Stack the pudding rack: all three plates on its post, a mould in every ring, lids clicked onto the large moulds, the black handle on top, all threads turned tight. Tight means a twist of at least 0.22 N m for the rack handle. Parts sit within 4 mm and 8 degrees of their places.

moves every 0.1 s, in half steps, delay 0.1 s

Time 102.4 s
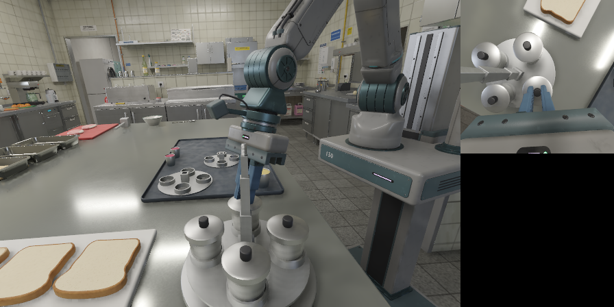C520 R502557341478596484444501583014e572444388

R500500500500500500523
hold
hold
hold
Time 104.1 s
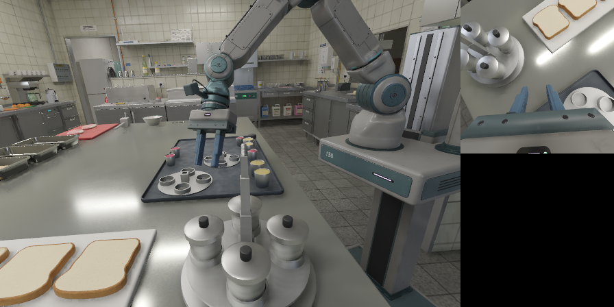C520 R479553378484587453410506543037e552449434

R447526591484462509500
R446526594484462509500
R449526590484460509500
R453530582486462508500
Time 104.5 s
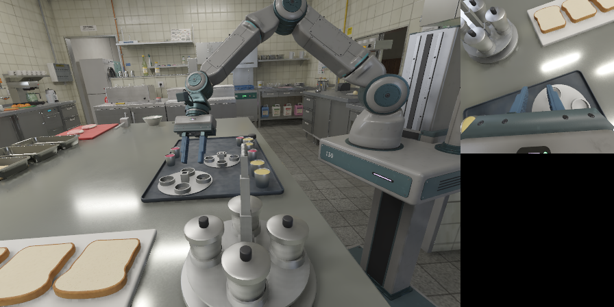C520 R468558397494580440401504515037e542465452

R463538565489472505500
R475542544492486503500
R488530521
hold
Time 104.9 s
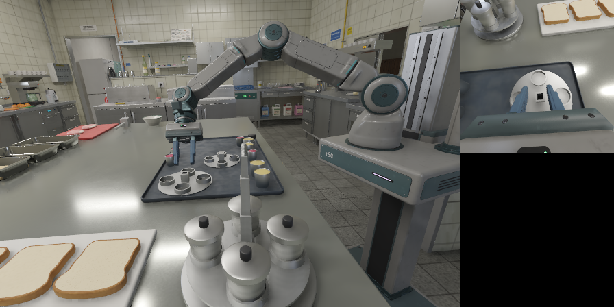C520 R462565409502575434400501498037e537477458

R502500499501500502500
hold
R500500500
hold
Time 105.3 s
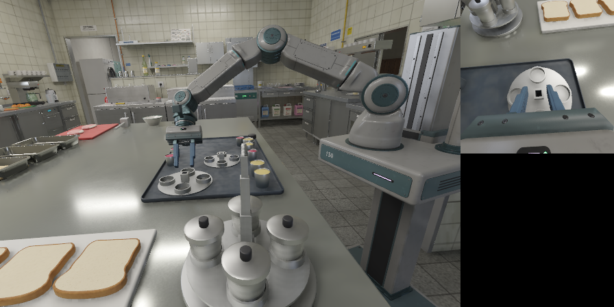C520 R461566410502575434400500498037e536479459

hold
hold
R499500498
hold
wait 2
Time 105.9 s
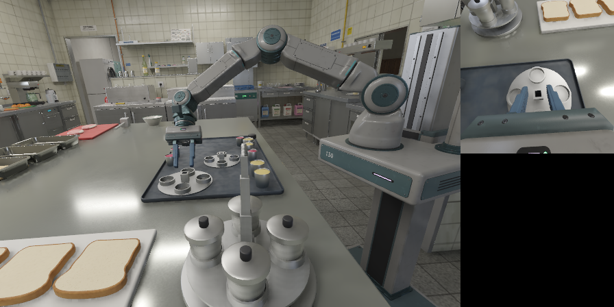C520 R461566410502575434400500498037e536479459

R501514502
R500530503500500497500
R500536503
R500532500
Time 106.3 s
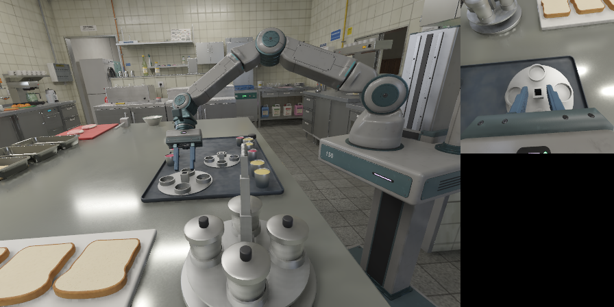C520 R461571410503575434400502498037e534482459

R500524500
R500518500
hold
hold
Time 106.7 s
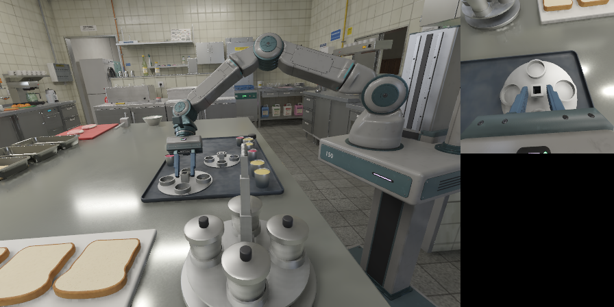C520 R461575410503575434400502498037e534484459

hold
R500500500
R500500500500500500463
hold
hold
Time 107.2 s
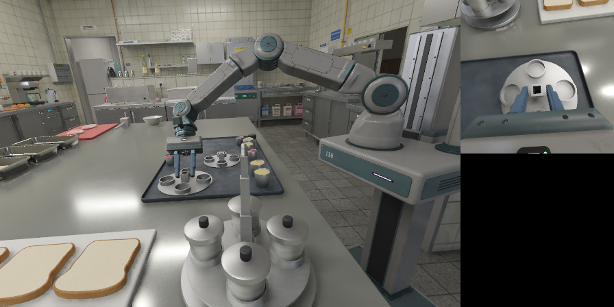C520 R461575410503576434400501498023e534484459

hold
R502496499
R503476493
R506448484498500501500
R518426463
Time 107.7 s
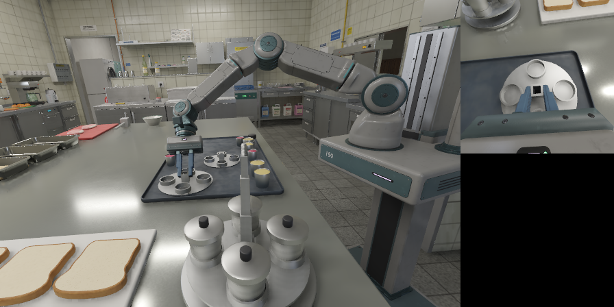C520 R461574410503576435400502498023e534483459

R530420445498502501500
R535420429
R540424421500502500500
R541428420500502500500
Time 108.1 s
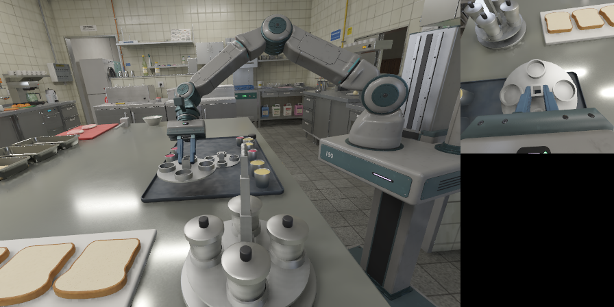C520 R467556397501575434400501499023e541466453

R543428418500502500500
R543428418
R541428420499502498500
R541428420
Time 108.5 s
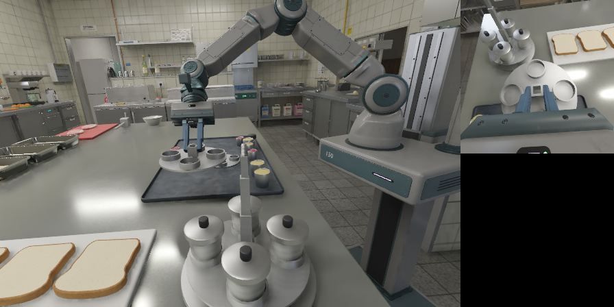C520 R475544382500576435400501501023e547457448

R541426420498502501500
R543426418498502501500
R541428420500504500500
R540430418
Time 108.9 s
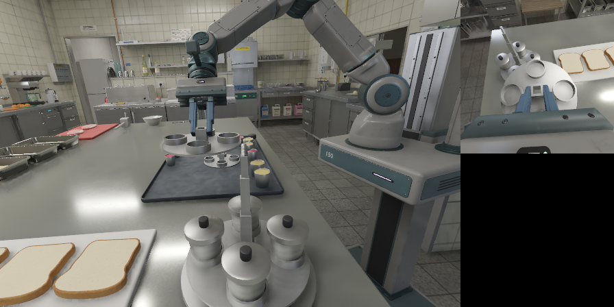C520 R484527362499575434400501503023e557445437

R542432417500502500500
R544438413
R545450407498502501500
R544470403497504500500
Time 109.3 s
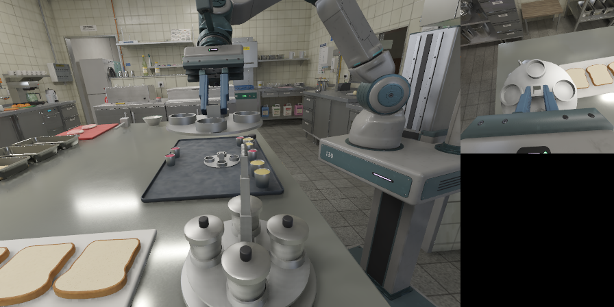C520 R493514344497576435400501504023e564439428

R541490405
R532514424500502500500
R522528448
R512522475
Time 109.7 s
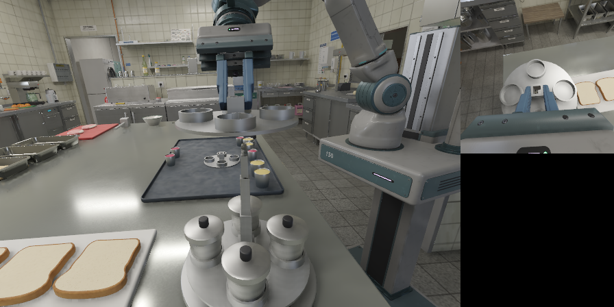C520 R501514326496576435400500507023e564440420

hold
hold
hold
hold
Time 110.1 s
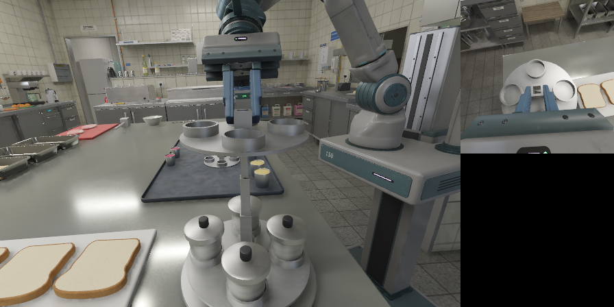C520 R501516324496576435400501507023e563440419

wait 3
R501508502499502498500
R503518500
R503524500
R501526502
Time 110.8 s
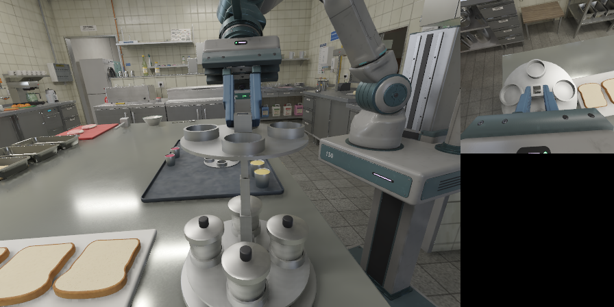C520 R501518324496575434400501508023e563441420

R500528500
R500530500
R500534500
R501536502
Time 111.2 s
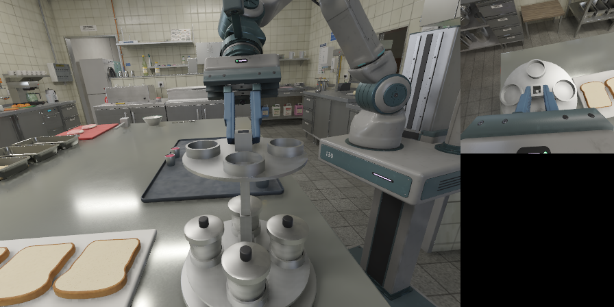C520 R502525324496575434400501507023e559443420

R500530503
R501524502
R501518502
R501514502
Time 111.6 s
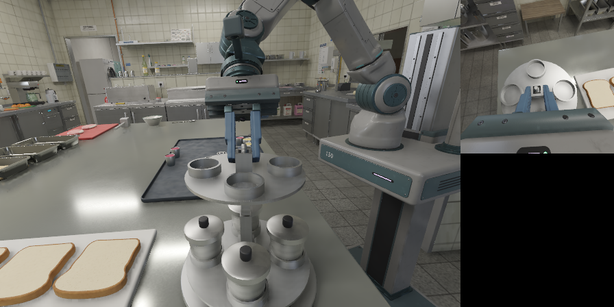C520 R502531324496575434400501507023e556445420

R501508502
hold
hold
hold
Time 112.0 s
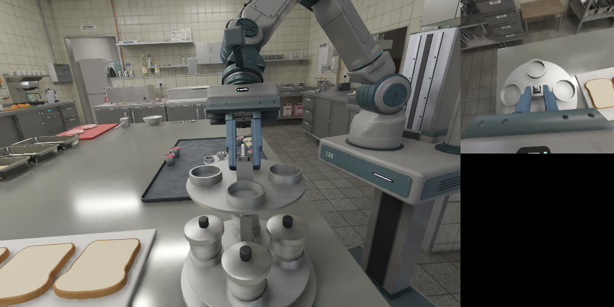C520 R502533324496575434400501507023e556446420

R500510500
R500526500
R500540500
R500544503
R500542503
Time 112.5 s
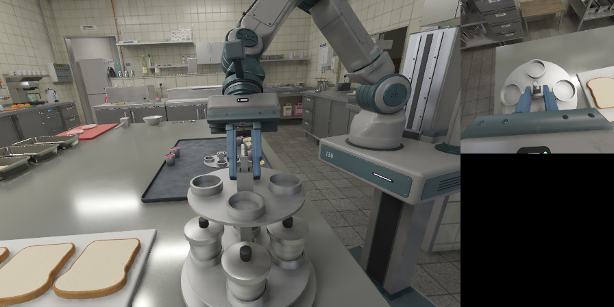C520 R502539324496575434400501507023e552449420

R501536502
R501526502
R501516502
hold
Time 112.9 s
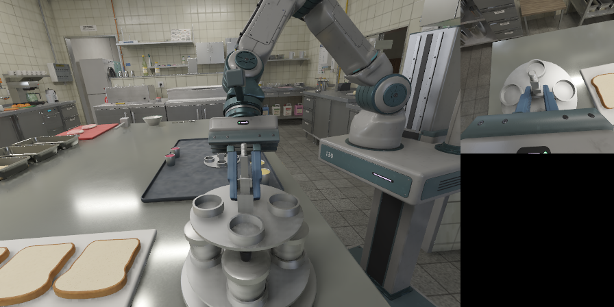C520 R502546324496575434400501507023e549452420

R501502502502500499500
hold
hold
R501504502500500500512
